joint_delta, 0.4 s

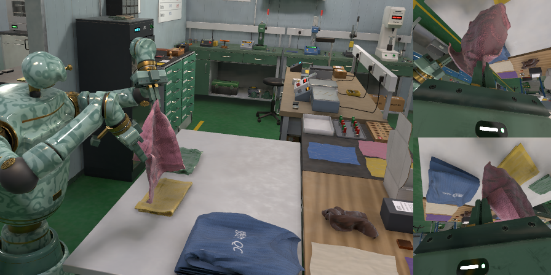R joints 102 42 -61 103 123 -107 49, 556 -142 1110, 37 38 -85, -72 70 1, 2. L joints 109 17 -45 89 135 -139 78, 535 51 1223, 37 -38 -85, 70 71 -1, 3. Torso joints 250. Base. Camera 974 -1239 1599, -18 92 -34, 98 21 5

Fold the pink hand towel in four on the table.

R500500500500500500499498 L500500501500500500499497 B500500500
